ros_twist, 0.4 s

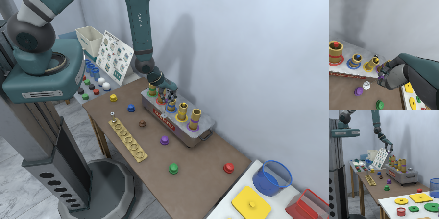R 487 26 313, -6 0 -100, 100 3 -6, 4, tips 15 36 124, 24 55 126, 6 55 125. Camera 330 -589 900, 17 68 -72, 98 -18 6

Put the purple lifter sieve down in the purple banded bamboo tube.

twist: {linear: {x: 0.203, y: -0.050, z: 0.124}, angular: {x: 0.02, y: 0.02, z: -0.12}}
gripper: {position: 0.000}
thumb: {thumb_x: 0.000, thumb_y: 0.000, thumb_z: 0.000}
index: {index_x: 0.000, index_y: 0.000, index_z: 0.000}
middle: {middle_x: 0.000, middle_y: 0.000, middle_z: 0.000}
